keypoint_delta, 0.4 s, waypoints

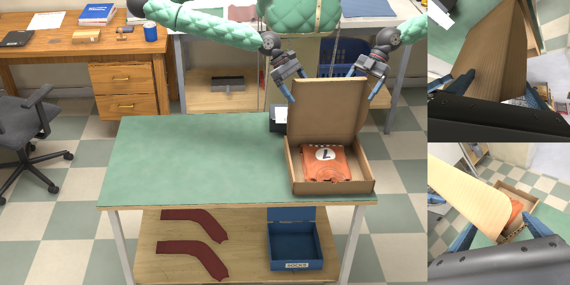R 277 881 1378, 52 72 -45, -68 4 -73, 99. L 482 880 1377, -53 72 -44, 68 4 -74, 99. Base. Camera 1165, -2 62 78, 100 4 0

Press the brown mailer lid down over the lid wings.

R514501502494498484495498502 L487501502502498503505499484 B500500500
